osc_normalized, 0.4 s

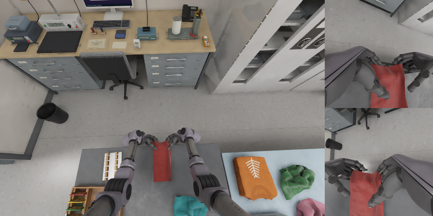R 362 -45 802, -49 76 -43, 67 1 -74, 63, tips 10 -9 123, 24 80 125, 5 57 125, -11 41 66, -27 38 60. L 363 37 800, -45 -80 -40, -67 0 75, 63, tips 10 9 123, 23 -80 125, 5 -57 125, -11 -40 66, -27 -38 60. Base. Camera 220 -2 1753, 41 -1 -91, -3 -100 0

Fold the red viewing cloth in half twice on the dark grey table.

[0.000, 0.005, 0.031, -0.005, -0.031, -0.001, -0.31, 0.000, 0.000, 0.000, 0.000, 0.000, 0.000, 0.000, 0.000, 0.000, 0.000, 0.000, 0.000, 0.000, 0.000, 0.000, 0.005, 0.002, 0.038, 0.001, -0.036, 0.005, -0.32, 0.000, 0.000, 0.000, 0.000, 0.000, 0.000, 0.000, 0.000, 0.000, 0.000, 0.000, 0.000, 0.000, 0.000, 0.000, 0.000, 0.000, 0.000]
